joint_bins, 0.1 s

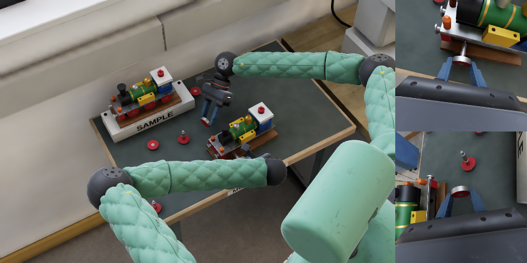R joints 62 54 -79 85 -59 72 -67, 780 -310 51, -22 67 -71, 96 1 -28, 40. L joints 80 -2 -116 109 28 -87 -64, 573 -275 39, 70 -13 -71, -18 -98 0, 40. Torso joints 801. Base. Camera -73 438 1552, 45 -37 -81, -67 -74 -4

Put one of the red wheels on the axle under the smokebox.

128 126 128 126 128 137 116 70 128 128 128 128 128 128 128 69 128 128 128 128
